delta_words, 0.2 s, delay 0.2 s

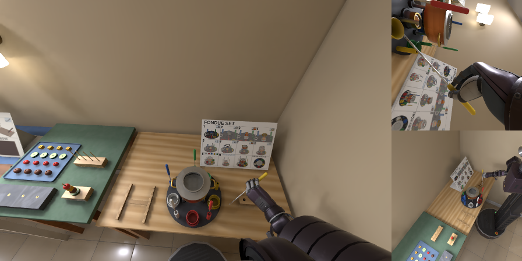R 236 586 238, 25 48 84, -87 -28 41, 8, tips 13 28 105, 18 49 106, 3 48 105, -11 44 102, -23 44 91. Base. Head -17 47. Camera 822, 0 73 68, 100 0 0

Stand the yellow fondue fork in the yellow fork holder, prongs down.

R left 32 up 5 away 8 tipaway 9 ccw 16 tipright 5 close 8t498508498i499495499m500499500r501497499l500500500 B500500500
